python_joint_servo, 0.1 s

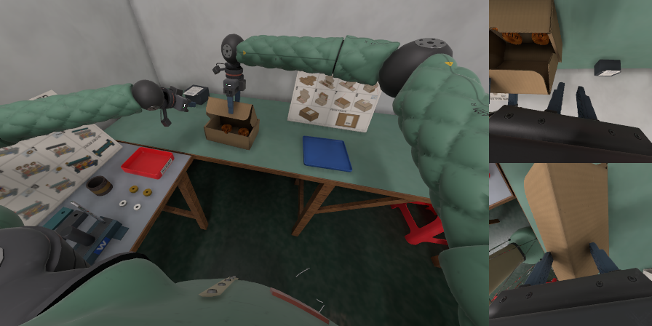R joints 98 6 -96 81 -76 88 -11, 771 210 177, -10 1 -100, 99 -10 -10, 71. L joints 76 81 -79 130 41 -49 46, 731 396 195, 84 -13 -53, 26 95 16, 24. Torso joints 589. Base. Camera 139 23 546, 65 14 -75, 22 -98 0
right.servo_j([1.718, 0.109, -1.669, 1.407, -1.322, 1.529, -0.191])
right.gripper.move(0.071)
left.servo_j([1.333, 1.409, -1.372, 2.265, 0.713, -0.858, 0.811])
left.gripper.move(0.024)
torso.move(0.589)
base.move(0.000, 0.000, 0.000)

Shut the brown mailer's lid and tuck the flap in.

right.servo_j([1.751, 0.121, -1.717, 1.507, -1.457, 1.451, -0.101])
right.gripper.move(0.063)
left.servo_j([1.376, 1.422, -1.375, 2.185, 0.905, -0.818, 0.474])
left.gripper.move(0.048)
